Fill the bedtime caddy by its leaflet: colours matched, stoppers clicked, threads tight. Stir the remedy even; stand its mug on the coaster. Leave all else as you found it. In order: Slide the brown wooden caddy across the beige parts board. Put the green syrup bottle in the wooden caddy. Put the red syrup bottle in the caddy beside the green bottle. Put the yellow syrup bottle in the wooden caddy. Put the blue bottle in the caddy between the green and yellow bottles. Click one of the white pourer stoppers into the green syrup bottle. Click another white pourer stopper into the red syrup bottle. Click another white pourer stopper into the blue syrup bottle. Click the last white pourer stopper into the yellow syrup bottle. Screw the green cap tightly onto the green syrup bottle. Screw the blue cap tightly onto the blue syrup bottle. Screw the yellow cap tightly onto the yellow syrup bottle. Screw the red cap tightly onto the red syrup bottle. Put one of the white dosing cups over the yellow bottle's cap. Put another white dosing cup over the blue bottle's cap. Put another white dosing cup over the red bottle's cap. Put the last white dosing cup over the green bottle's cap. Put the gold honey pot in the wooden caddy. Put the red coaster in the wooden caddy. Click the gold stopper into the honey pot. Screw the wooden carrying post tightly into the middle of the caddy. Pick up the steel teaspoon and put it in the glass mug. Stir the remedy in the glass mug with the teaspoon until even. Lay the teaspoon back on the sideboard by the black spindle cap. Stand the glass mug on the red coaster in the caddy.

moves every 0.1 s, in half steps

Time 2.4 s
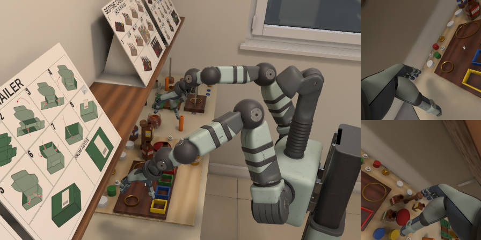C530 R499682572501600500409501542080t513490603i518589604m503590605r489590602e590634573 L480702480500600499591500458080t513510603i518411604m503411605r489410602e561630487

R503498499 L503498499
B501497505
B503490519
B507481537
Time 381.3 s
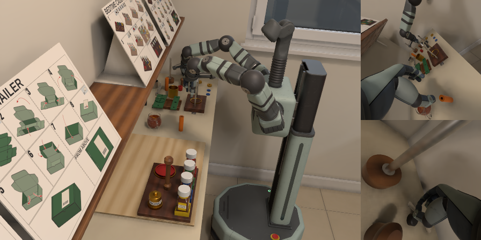C530 R523738791521598505476501597000t515532590i516546591m506536560r492534553e576663744 L525689641500600500519500402046t513490604i520431606m505431605r491466555e578638564

Rt500489502i499513501m500500502
Rt500492501i499509500
Rt500496500
Rt500499499m500500501
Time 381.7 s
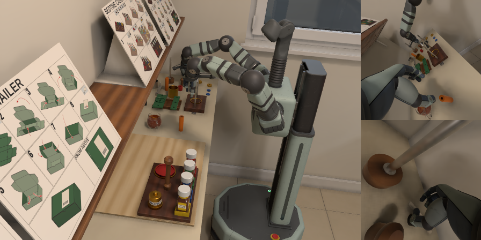C530 R522738791521598504476501597011t514522591i514557591m506536562r492534555e576663744 L525689641500600500519500402046t513490604i520431606m505431605r491466555e578638564

hold
R503502499
R503508499
R503516499
R501518498
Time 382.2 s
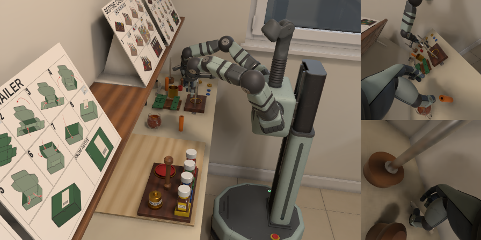C530 R523740791521598504476501597011t514522591i514557591m506536562r492534555e576664745 L525689641500600500519500402046t513490604i520431606m505431605r491466555e578638564

R501518498
R501514498
R503508499
hold
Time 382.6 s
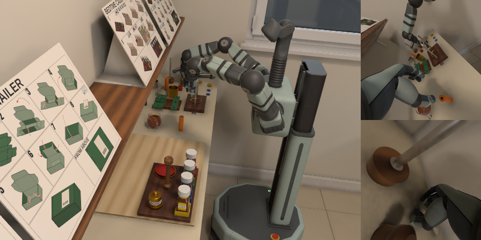C530 R522743791520598505476500597011t514522590i514557591m506536562r492534555e575665745 L525689641500600500519500402046t513490604i520431606m505431605r491466555e578638564

Ri500500501
hold
Rt500499500
Rt500503500i500498501
Rt500505500i500496501
hold
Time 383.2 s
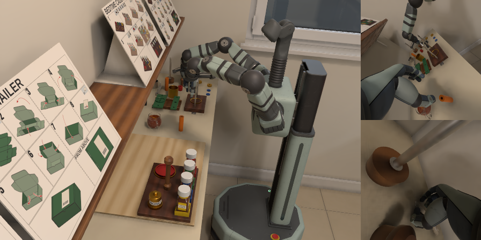C530 R522743791520598505476500597007t514525590i515554591m506536562r492534555e575665745 L525689641500600500519500402046t513490604i520431606m505431605r491466555e578638564

Ri500496501
Ri500495500
Rt500501500
Rt500502500i500496500
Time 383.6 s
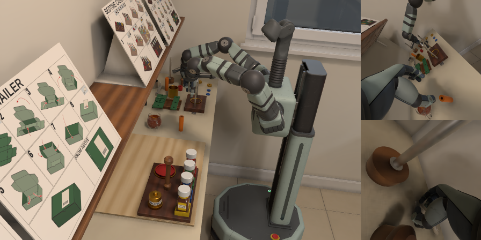C530 R522743791520598505476500597002t514528590i515549591m506536562r492534555e575665745 L525689641500600500519500402046t513490604i520431606m505431605r491466555e578638564

Rt500502500i500496501
Rt500503500i500496501
Rt500500499i500499500
Rt500502498i500498498m500500498r500500498
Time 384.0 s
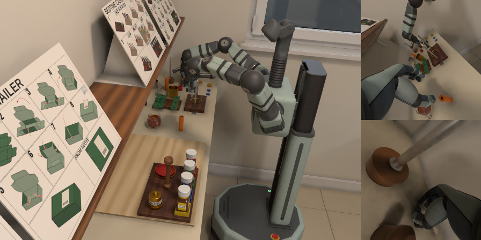C530 R522743791520598505476500597001t514528591i515548591m506536562r492534555e575665745 L525689641500600500519500402046t513490604i520431606m505431605r491466555e578638564

Rm500500497
R502502497t501504499i501497500r500500497
R499500497m500500497
R496500495m500500497r500500498
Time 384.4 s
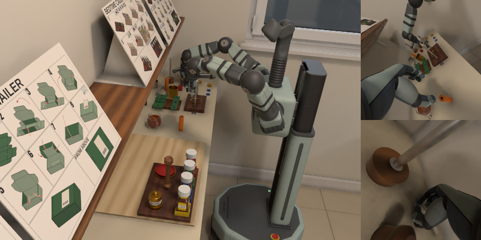C530 R522743791520598505476500597001t514528591i516547591m506537558r492534552e574665745 L525689641500600500519500402046t513490604i520431606m505431605r491466555e578638564

R491500495500498500500r500501498
R490502494
R491502495m500501498
R491502495
